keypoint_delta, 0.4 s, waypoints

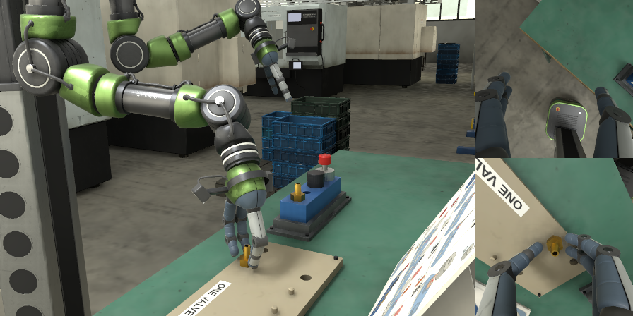R 4 360 730, 0 100 0, -39 0 92, 34, tips 0 -26 146, 12 25 147, -12 25 147. L 121 178 1344, 37 93 7, 9 4 -100, 126, tips 0 75 145, 12 -74 147, -12 -74 147. Base. Camera 397, -1 26 97, 100 3 0

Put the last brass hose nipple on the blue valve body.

R501506500498501505502501496t500500500i500500500m500500500 L501500500 B500500500
